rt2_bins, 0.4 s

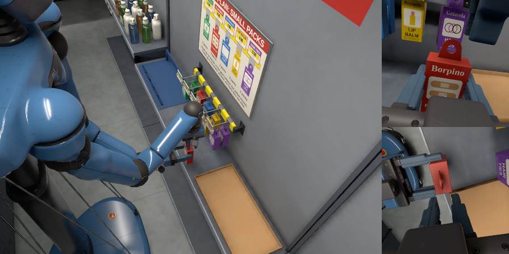R 513 5 959, 1 0 -100, 99 -10 1, 22. L 510 34 882, 99 -11 0, -11 -99 0, 56. Base. Camera 177 -697 1988, 28 59 -76, 93 -38 4

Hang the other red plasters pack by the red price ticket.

0 122 56 132 133 113 128 87 138 174 143 127 127 135 112 128 128 128
